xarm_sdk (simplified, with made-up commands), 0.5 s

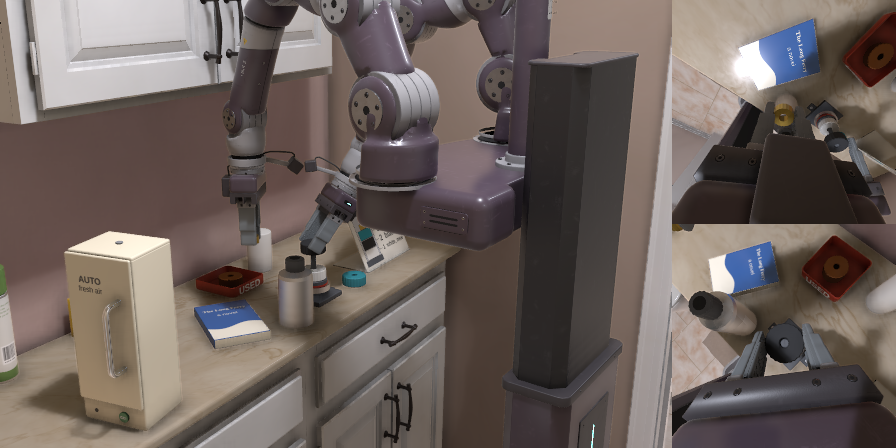R 415 -40 122, 30 49 -82, 85 -53 0, 50. L 418 132 179, -1 0 -100, 54 -84 -1, 27. Base. Camera -566 1116 614, 60 -75 -29, -79 -62 -1
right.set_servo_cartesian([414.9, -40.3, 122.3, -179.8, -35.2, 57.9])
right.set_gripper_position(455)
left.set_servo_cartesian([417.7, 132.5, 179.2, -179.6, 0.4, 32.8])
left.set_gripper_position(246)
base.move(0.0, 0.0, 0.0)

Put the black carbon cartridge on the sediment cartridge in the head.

right.set_servo_cartesian([413.9, -40.5, 85.1, -180.3, -35.0, 58.2])
right.set_gripper_position(428)
left.set_servo_cartesian([417.9, 132.5, 179.2, -179.6, 0.4, 32.8])
left.set_gripper_position(196)
